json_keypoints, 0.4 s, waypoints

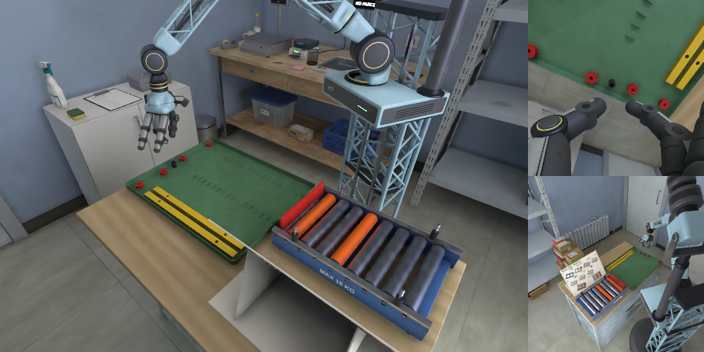R 818 -141 152, 3 4 -100, 61 79 5, 27, tips 0 -26 176, 30 123 159, 0 24 177, -30 125 157. Base. Camera 860 930 715, -30 -74 -60, -93 38 0
{"arm": {"points": [815.0, -146.0, 271.7, 804.1, -159.6, 150.7, 832.8, -122.4, 153.1], "thumb": [0.0, -26.3, 175.5], "index": [30.3, 122.9, 158.6], "middle": [0.0, 24.0, 177.4], "ring": [-30.3, 124.8, 156.9]}, "base": [0.0, 0.0, 0.000]}

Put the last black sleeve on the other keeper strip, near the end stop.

{"arm": {"points": [816.1, -150.7, 153.3, 805.6, -164.5, 32.3, 834.2, -127.5, 34.6], "thumb": [0.0, -25.7, 175.4], "index": [30.3, 125.5, 156.5], "middle": [0.0, 24.1, 177.4], "ring": [-30.3, 124.3, 157.4]}, "base": [-0.1, 0.0, 0.000]}
